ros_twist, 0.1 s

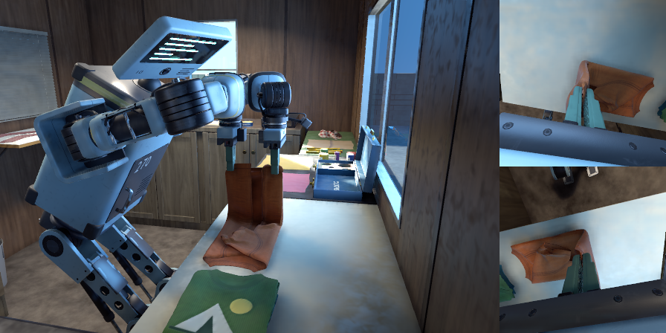R 394 -65 983, 0 -1 -100, 5 100 -1, 4. L 525 -78 982, 1 0 -100, -7 -100 0, 6. Base. Camera 605 -1037 1256, -15 95 -27, 99 16 -1

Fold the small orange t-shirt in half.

right_twist: {linear: {x: 0.000, y: -0.010, z: 0.003}, angular: {x: 0.00, y: 0.00, z: 0.00}}
right_gripper: {position: 0.001}
left_twist: {linear: {x: -0.002, y: -0.004, z: 0.005}, angular: {x: 0.00, y: 0.00, z: 0.00}}
left_gripper: {position: 0.007}
cmd_vel: {linear: {x: 0.000, y: 0.000}, angular: {z: 0.00}}
